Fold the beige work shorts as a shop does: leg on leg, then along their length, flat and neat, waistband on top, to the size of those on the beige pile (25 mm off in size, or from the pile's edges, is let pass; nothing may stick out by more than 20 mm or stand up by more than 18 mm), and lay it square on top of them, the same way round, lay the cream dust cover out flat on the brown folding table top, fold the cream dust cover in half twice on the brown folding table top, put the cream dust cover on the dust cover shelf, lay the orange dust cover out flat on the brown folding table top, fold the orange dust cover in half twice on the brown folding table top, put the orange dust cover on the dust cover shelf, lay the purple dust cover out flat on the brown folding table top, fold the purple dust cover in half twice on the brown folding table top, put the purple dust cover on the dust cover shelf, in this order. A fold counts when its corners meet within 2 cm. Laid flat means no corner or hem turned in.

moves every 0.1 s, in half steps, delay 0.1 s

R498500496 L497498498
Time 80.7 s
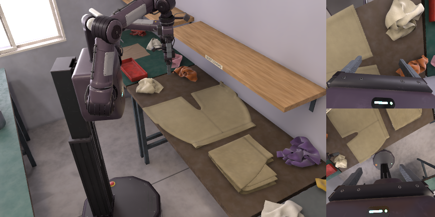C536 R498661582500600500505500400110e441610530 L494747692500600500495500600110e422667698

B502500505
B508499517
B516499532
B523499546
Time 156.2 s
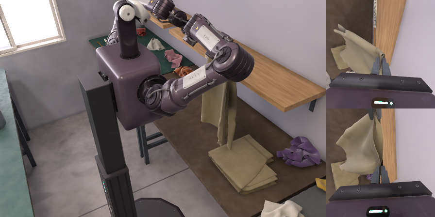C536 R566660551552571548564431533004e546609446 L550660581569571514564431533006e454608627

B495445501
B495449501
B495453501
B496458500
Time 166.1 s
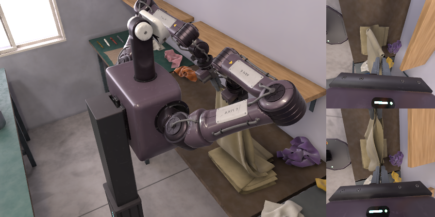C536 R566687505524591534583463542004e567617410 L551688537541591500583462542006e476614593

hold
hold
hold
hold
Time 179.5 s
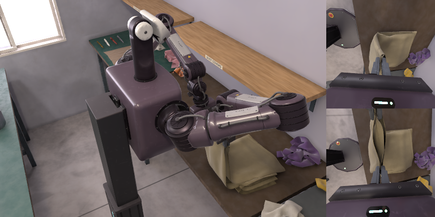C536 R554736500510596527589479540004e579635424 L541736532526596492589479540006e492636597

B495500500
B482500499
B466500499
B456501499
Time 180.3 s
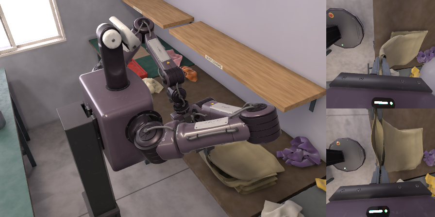C536 R530735487512595528589478539004e556635412 L516735520527596492589478539006e470636585

hold
hold
hold
hold
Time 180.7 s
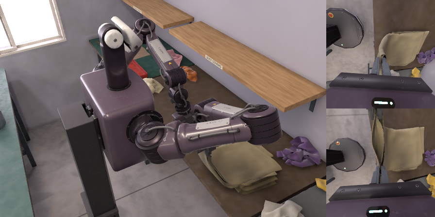C536 R534736489510596527590480539004e556635412 L520737522525596491590480540006e470636585

hold
hold
hold
hold
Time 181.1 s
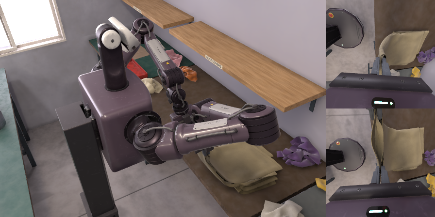C536 R532735488511596527589479539004e556635412 L518736520526596492590479539006e470635585

hold
hold
R495496497
hold
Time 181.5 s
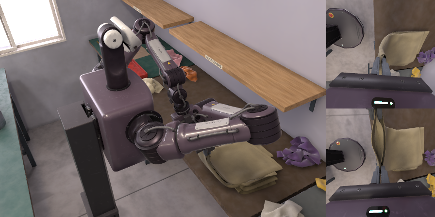C536 R532736489511596527590479539004e556635412 L518736521526596491590479539006e470636585

hold
hold
R496502498 L498500499
R491502495499502502500 L495502497499502502500
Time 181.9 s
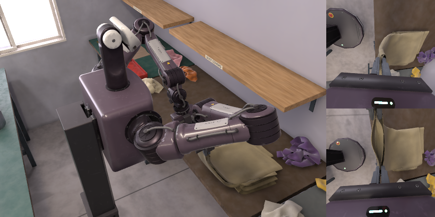C536 R532736488511596527590479539004e556635412 L518736521526596491590479539006e470636585

R488502494498504504500 L491504495498504504500
R483504494497506505500 L489504495499506506500
R483506494497506505500 L489504495499506506500
R486506493499504506500 L491506495497504505500
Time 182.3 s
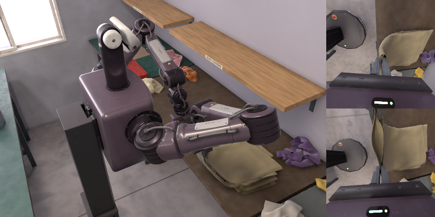C536 R529737487508596525592483536004e556636413 L517737520522597490592483536006e470636585

R484504492499504506500 L491506495498504504500
R483504494497506505500 L491504495500506504500
R483506494497506505500 L489504495499506506500
R483506494497506505500 L491506495497506505500
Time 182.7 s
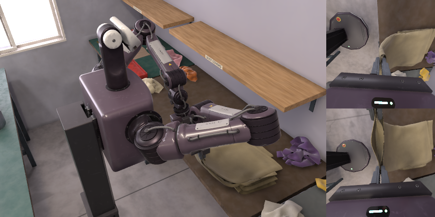C536 R526739486505597523594487533004e557637413 L515739519517598488594487533006e471637585

R484504492497506505500 L491506495497506505500
R485504495500504504500 L491504495499504506500
R487504495500504504500 L493502496
R491502495 L496502495499502502500
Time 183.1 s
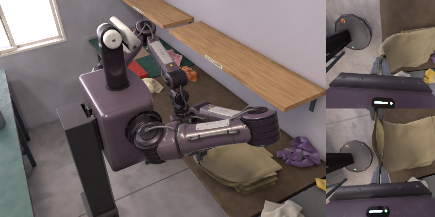C536 R524740485502597522595491529004e557638414 L514740518514598486595491530006e472638585

R495500497
hold
hold
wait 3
R495498497499504502500 L496498498499504502500
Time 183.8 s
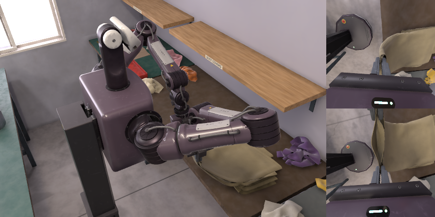C536 R523740485502597522595491529004e557638414 L514740518513598486595492529006e472638585

R490498497497506505500 L497498501498508504500
R484498496496510507500 L498498499496510507500
R482500495495514509500 L496498498495512509500
R480500494495514511500 L496498498495514509500
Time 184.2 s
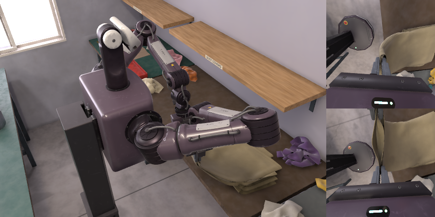C536 R521740484499598520597496523004e557639415 L514740518508598483597496523006e472638585

R482498495495514511500 L498498499495514509500
R485498495496510507500e500496504 L498500499496510507500
R490498497497506505500 L498500499497506505500
R495498497
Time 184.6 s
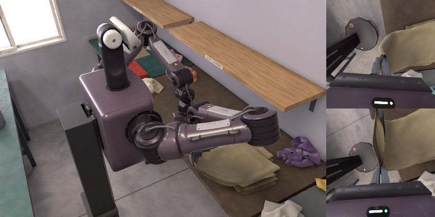C536 R518740483495598517599503515004e558639416 L514740518500598480599503515006e473638584

R496498498
hold
hold
hold
R504494502501498498500 L499494502501498498500
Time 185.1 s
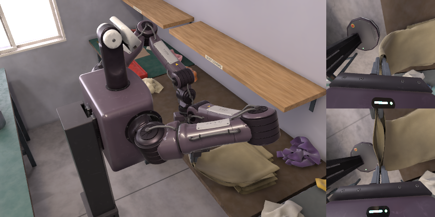C536 R518740483494598517599504514004e557639416 L514740518500598479599503514006e473638584

R510490503502494496500 L501490503502494496500
R517486506502492496500 L505486503502490496500
R520484510502490496500 L507484504502488496500
R522482509503486495500 L508482506503488495500
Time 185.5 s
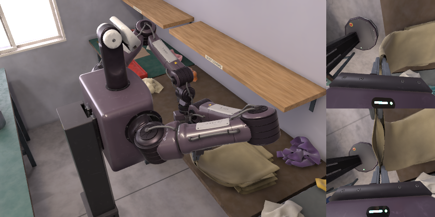C536 R521738485496598518598501519004e557638415 L515738519503598480598501520006e472637585

R524482510504486493500 L508482506503488495500
R523482512501488494500 L506482505503486495500e494488499
R521482511501488494500 L506482505503486495500
R522482509503486495500 L508482506503488495500
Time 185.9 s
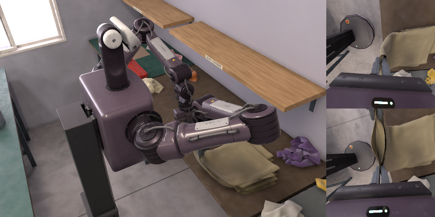C536 R527734488499598519595496530003e556635413 L517734521509598483595496531006e469635585

R522482509503486495500 L509480505504488493500
R523482512503488495500 L509480505502486492500
R521482511503488495500e495486497 L507482504501488494500
R514486507503490495500 L504488505502492496500
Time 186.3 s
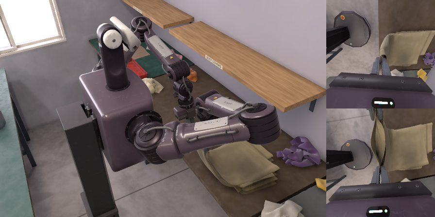C536 R533730490500598521592491539004e555632411 L520730522516598486591491539006e467633586

R509492505502494496500 L501492503501494498500
L500494500
R500496500
R498498499
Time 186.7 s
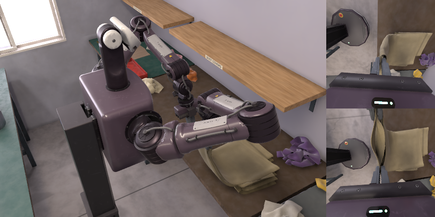C536 R534729491501598522590490541004e555631411 L520729522517598487590490542006e467633586

hold
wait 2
R496498498 L496498498
hold
L496498498
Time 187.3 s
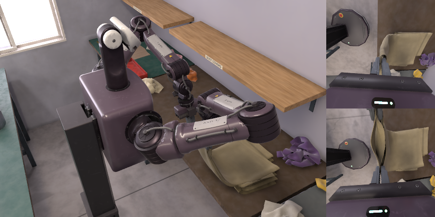C536 R534729491501598522591490541004e555631411 L520729522517598487590490542006e467633586

hold
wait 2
B506500500
B517500500
R502502501500498500500 B527500500
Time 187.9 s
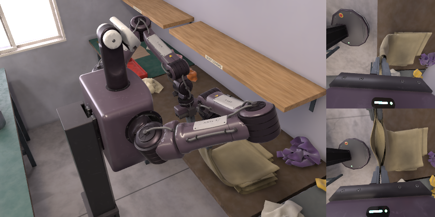C536 R536729491502597522590489541004e558632412 L522729523517598487590489542006e470633587

R507504504 B534500500
B538500500
B537500500
B530500500
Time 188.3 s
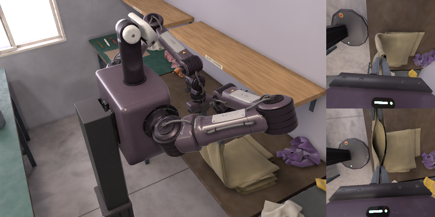C536 R550730499500598522590490542004e568632418 L536730530517598487590490542006e481633593

B520500500
B509500500
hold
hold
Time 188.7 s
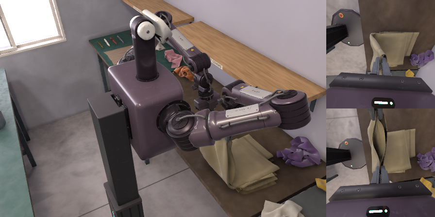C536 R556729502501598522590490542004e577631422 L542729533517598487590490542006e489633597

hold
hold
hold
hold
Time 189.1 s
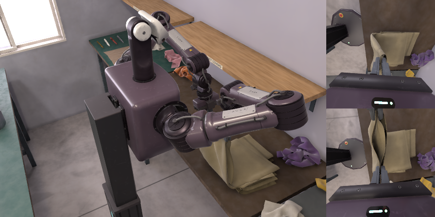C536 R556729502501598522590490542004e577632422 L542729533517598487590490542006e489633597

hold
hold
R504502502501498498500 L501502503501498498500
R513506509502498496500 L511506510502498496500
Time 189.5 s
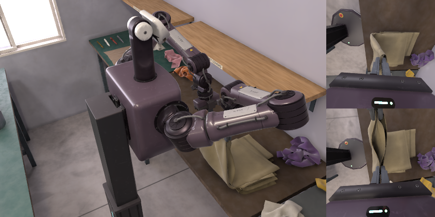C536 R556729502501597522590489542004e577632422 L542730534517598487590489542006e489633597

R523512516503496495500 L519512516503498495500
R530516520502496492500 L522514518504496493500
R530516520502496492500 L522516518502494492500
R528516521504496493500 L522518518502494492500
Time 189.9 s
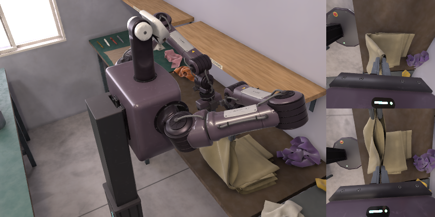C536 R563733506505597524588485545004e578634425 L547733537522597489588485544006e489635598

R528518519504496493500 L522518518504496493500
R529518517504496493500 L523518516504496493500
R529520517504496493500e503508515 L523520516503496495500
R528522519504496493500e503508520 L525520517503498495500
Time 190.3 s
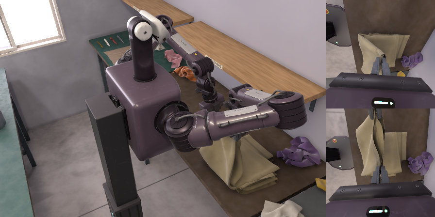C536 R570738511509596526586479547004e579636428 L553738542527596492586480547006e491639598

R527522518503498495500 L525520517504498493500
R527522518503498495500 L524522514502498492500
R527522518503498495500 L522524514501498494500e511512497
R525524517501498494500 L523524516503498495500
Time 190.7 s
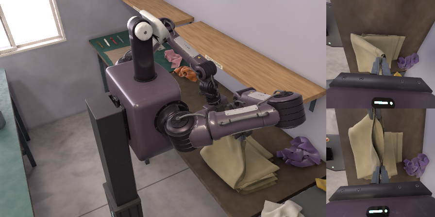C536 R576743515512595528584475548004e580639432 L559743545531595494584475548006e492641597

R523526516502498492500 L524524514503498495500
R524528514504498493500 L522526514503498495500
R524526514503498495500 L522526514503498495500
R522526514502498496500 L522528514501498494500
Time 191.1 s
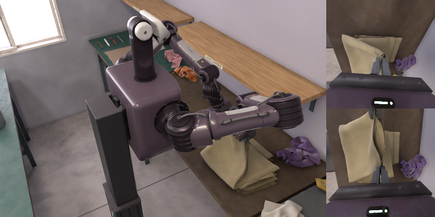C536 R582749519516594529582471549004e580643436 L564749549535594497583471548006e495645597

R522528514503498495500 L522528514501498494500
R524528514 L521526515
R523526516503500495500e503538511 L523526516502500496500
R524526514503500495500 L522526514503498495500
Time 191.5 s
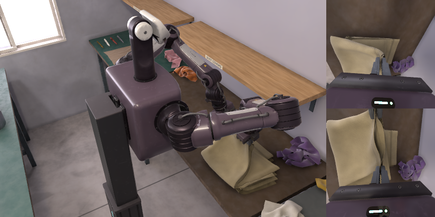C536 R588756523518593531581468549004e581649439 L570756552538593498581468549006e497649596

R525528513502498496500 L525526513503498495500
R525526513502498496500 L524526514502500496500
R524526514503500495500 L524526514502500496500e506536496
R526526515503500495500 L522528514503498495500
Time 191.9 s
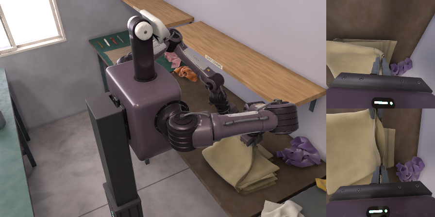C536 R594763526521592532580465549004e581655442 L576762556540591499580465549006e499655595

R524526514502498496500 L522528514
R526526515502498496500 L525526513500500496500
R527528514502500496500 L524526514500500496500
R525526513502500496500e495534513 L522526514502498496500
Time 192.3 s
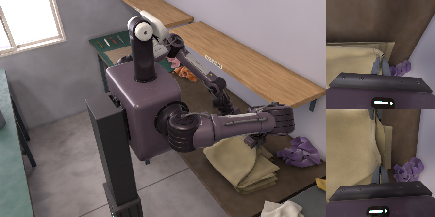C536 R600769530523592533579463549004e580660446 L581769559543590500579463549006e501661593

R516520508502500496500e495534509 L516518508
R509512505 L509510505501500498500
hold
hold
